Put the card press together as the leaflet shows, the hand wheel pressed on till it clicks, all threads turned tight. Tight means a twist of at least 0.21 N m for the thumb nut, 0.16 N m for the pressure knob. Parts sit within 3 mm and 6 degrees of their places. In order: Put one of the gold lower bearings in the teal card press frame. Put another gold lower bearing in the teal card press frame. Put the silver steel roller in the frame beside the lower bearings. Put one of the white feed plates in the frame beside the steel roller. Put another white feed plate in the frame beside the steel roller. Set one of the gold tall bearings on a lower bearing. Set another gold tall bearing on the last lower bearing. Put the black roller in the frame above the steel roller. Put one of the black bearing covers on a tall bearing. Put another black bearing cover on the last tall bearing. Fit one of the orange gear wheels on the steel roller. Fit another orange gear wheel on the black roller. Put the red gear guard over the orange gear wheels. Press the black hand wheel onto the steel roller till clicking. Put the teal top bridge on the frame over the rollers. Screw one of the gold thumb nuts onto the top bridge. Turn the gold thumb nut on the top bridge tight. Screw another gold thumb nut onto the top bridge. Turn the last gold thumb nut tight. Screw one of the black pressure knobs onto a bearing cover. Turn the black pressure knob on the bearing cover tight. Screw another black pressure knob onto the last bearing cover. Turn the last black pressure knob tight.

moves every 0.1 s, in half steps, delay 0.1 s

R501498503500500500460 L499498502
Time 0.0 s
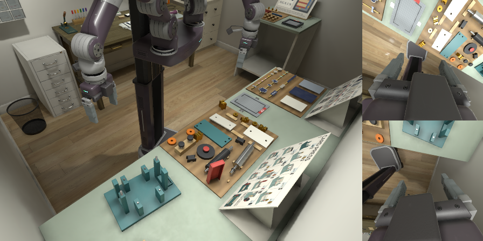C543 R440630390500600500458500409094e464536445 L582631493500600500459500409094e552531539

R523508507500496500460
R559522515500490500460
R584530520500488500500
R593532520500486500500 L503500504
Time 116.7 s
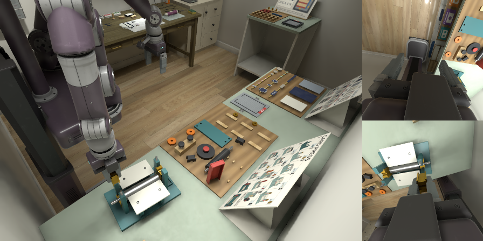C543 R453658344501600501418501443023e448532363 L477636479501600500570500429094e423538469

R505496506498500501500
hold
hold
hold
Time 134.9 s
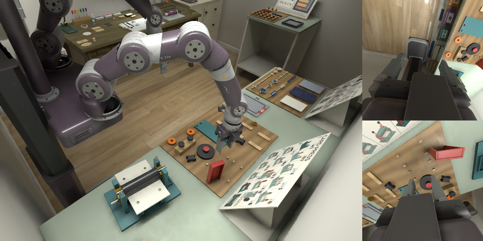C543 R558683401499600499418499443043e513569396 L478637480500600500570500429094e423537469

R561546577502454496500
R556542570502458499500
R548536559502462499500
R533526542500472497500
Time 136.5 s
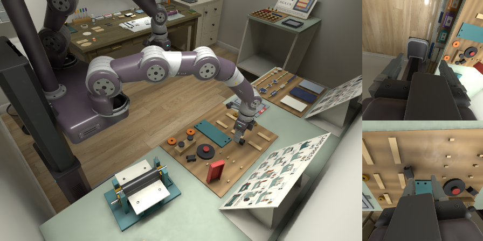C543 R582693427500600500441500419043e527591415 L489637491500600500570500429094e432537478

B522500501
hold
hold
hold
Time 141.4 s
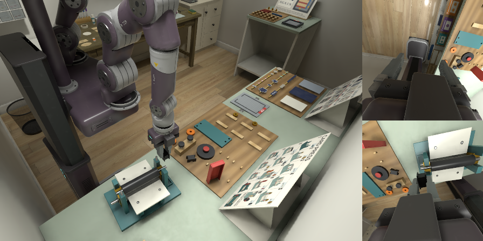C543 R489666371501600501418501443023e485537375 L490636493500600500570500429094e436538482

R491542491
R498526501
hold
hold
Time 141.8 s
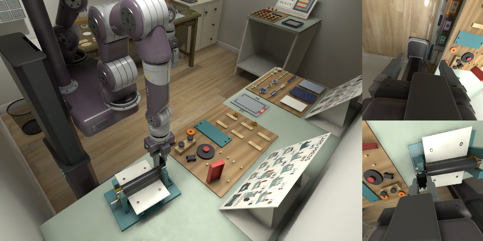C543 R489671370501600499418500443023e481544378 L490636493500600500570500429094e436538482

hold
R497500500
hold
R497498500
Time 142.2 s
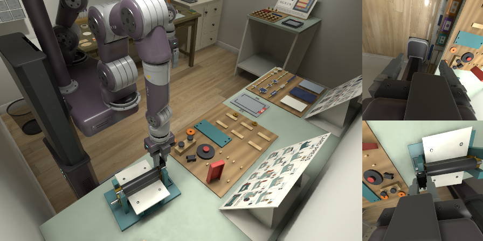C543 R489671370500600499418500443023e481544378 L490636493500600500570500429094e436538482

R498498497503500500500
hold
R500504497
R500504500
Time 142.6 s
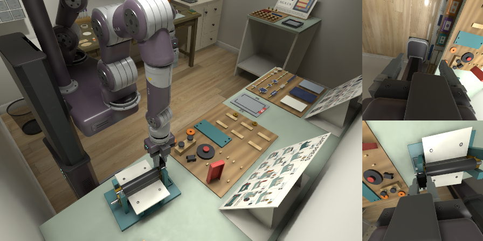C543 R489672370500600501418500443023e484544374 L491636493500600500570500429094e436538482

R497506502
R497506502
R497508500
R499508498
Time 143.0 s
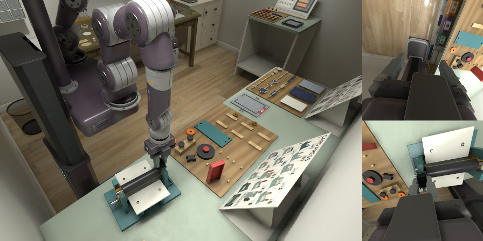C543 R489674370500600501418501443023e484546374 L490636493500600500570500429094e436538482

R498510501e495512506 Le500500500
R498508501
R496506501
R496508501
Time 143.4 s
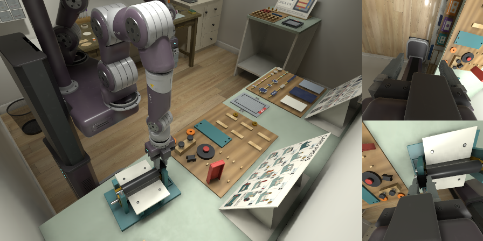C543 R489676370500600501418501443023e484548374 L490636493500600500570500429094e436538482

R498510501
R499508498
R497508500
R498508501
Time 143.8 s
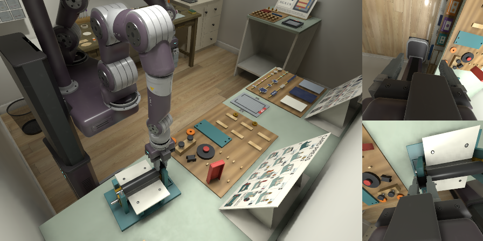C543 R489679370500600501418501443023e484551374 L490637493500600500570500429094e436538482

R498508501
R497506500
hold
R498498501
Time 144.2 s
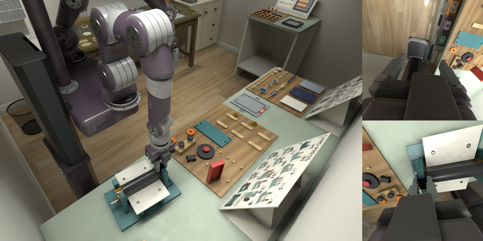C543 R489680370500600501418501443023e484552374 L490637493500600500570500429094e436538482

hold
hold
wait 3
R498498501500500500510
hold
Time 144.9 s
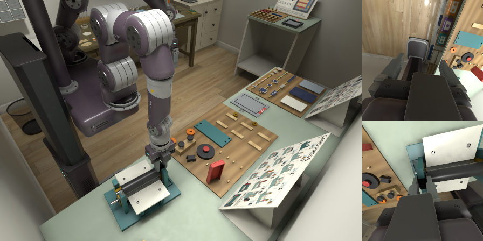C543 R489680370500600501418501443033e484552374 L490636493500600500570500429094e436538482

R496496501
R496466501
R498430501500498500500
R509428513500486500500
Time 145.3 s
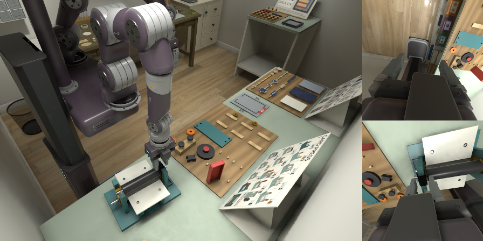C543 R489672370500600501418501443033e483544375 L490636493500600500570500429094e436538482

R524446530500472500510
R540486542500458500500
R549530551500446500500
R553552556500442500500
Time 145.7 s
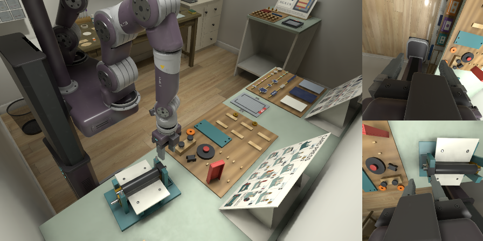C543 R499670379499600500443500418043e490541383 L490636493500600500570500429094e436538482

R553556556502442499500
R550556555502442499500
R551556554500442497500
R553554556500442497500
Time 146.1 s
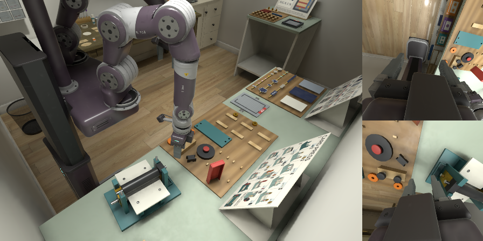C543 R510681390499600499478499402043e500554393 L491637493500600500570500429094e436538482

R550552555502444499500
R545546549502450499500
R538538539500458497500
R520522525500474497500
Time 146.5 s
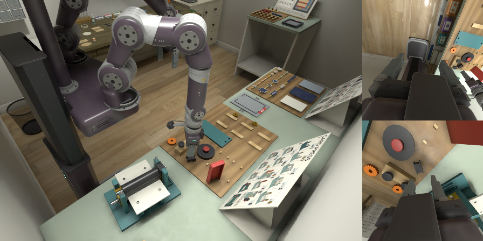C543 R521692401499600499518499402043e510564401 L491637493500600500570500429094e436538482

R504506509
hold
hold
R498526501
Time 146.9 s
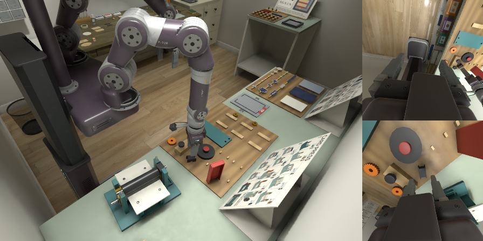C543 R521692401500600499520499402043e511565402 L490636493500600500570500429094e436538482

R501550502502502499500
R500546500
R497532500
R497526500500500500500
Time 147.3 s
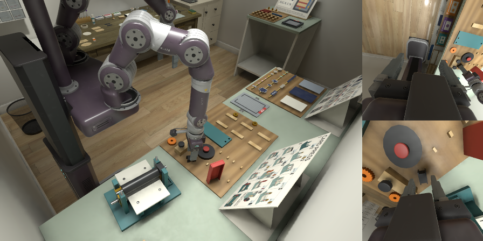C543 R521703401500600500519500402043e512575402 L491637493500600500570500429094e436538482

R498520501
R498510501
hold
R497498500
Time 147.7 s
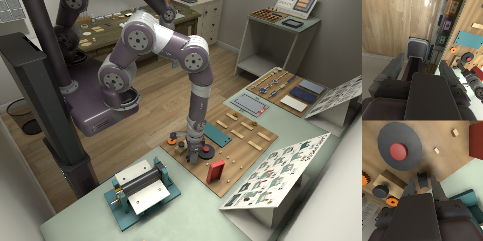C543 R521705402500600500519500402043e513578402 L491637493500600500570500429094e436538482

hold
hold
R497498500500500500460
R497498500500500500460
R498498501500500500460
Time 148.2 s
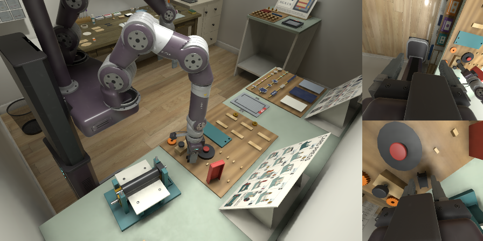C543 R521705401500600500519500402023e513578402 L490637493500600500570500429094e436538482

R498498501500500500490
R497498500500500500490
R494498499500500500490
hold
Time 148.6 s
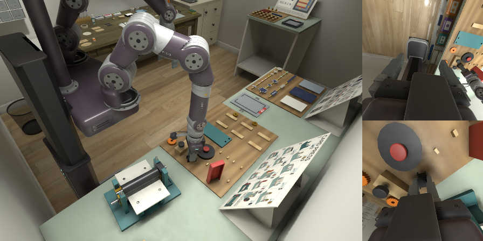C543 R521705401499600500519500402023e513578402 L491637493500600500570500429094e436538482

hold
hold
R498498501
hold
hold
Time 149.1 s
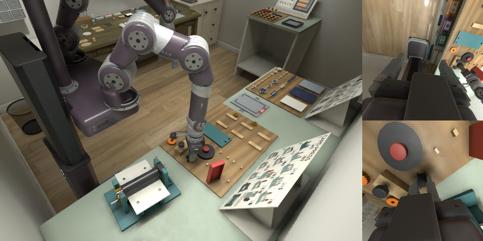C543 R521705402499600500519500402023e513578402 L490637493500600500570500429094e436538482

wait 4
R497498502
R497498502502500499500
R496486498502502499500
R493450490500506500500e476456490
R487422475500512500500e448430483
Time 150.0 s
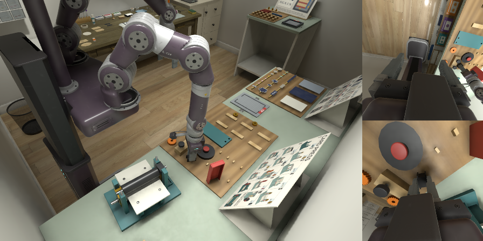C543 R521701400500600500517500401023e511574401 L491637493500600500570500429094e436538482

R476416456501524502500
R470422438501532502500
R471428429500536500500
R470430428498536501500
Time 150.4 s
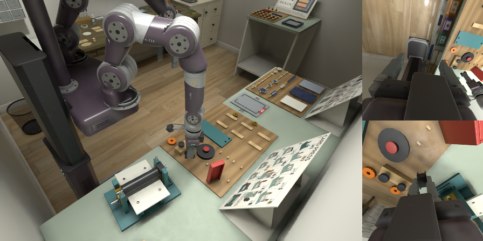C543 R517685390501600501498501400023e499558392 L490636493500600500570500429094e436537482

R469428429500536503500
R467426430500538503500
R462428431498538501500
R455436434498538501500
